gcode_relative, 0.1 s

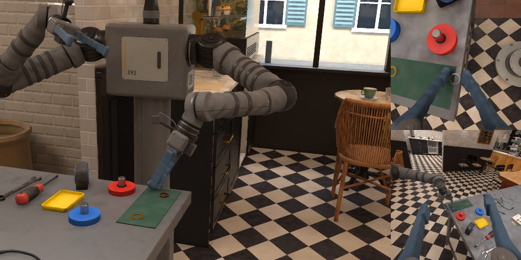R 422 -80 1252, 52 81 -29, 85 -44 29, 124. L 578 181 895, 23 -44 -87, -96 5 -28, 28. Camera 1719 502 1399, -94 -18 -28, -19 98 3

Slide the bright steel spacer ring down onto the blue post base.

T2 G91 G1 X-0.5 Y0.1 Z-2.9
